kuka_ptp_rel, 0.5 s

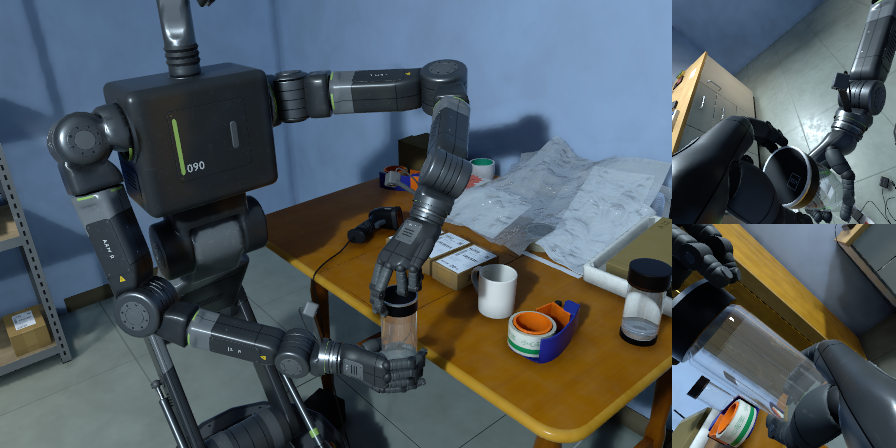R joints 15 -2 -45 66 18 10 80, 468 167 74, 20 98 -4, 98 -20 0, 22, tips 15 24 122, 20 66 123, 5 57 123, -12 61 120, -27 85 110. L joints 94 46 -108 96 119 -46 -48, 461 136 198, 1 0 -100, -13 99 0, 80, tips 15 1 125, 23 -94 126, 6 -94 126, -10 -40 66, -22 -39 59. Torso joints 343. Camera 1086 -403 725, -75 51 -42, 58 81 -7

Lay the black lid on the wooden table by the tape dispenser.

R: PTP_REL {A1 -0.04, A2 -0.05, A3 0.06, A4 0.14, A5 -0.04, A6 -0.13, A7 -0.08}
R: GRIP(7.1)
L: PTP_REL {A1 -4.92, A2 -15.88, A3 7.20, A4 -23.69, A5 6.99, A6 -38.44, A7 -51.41}
L: GRIP(79.7)
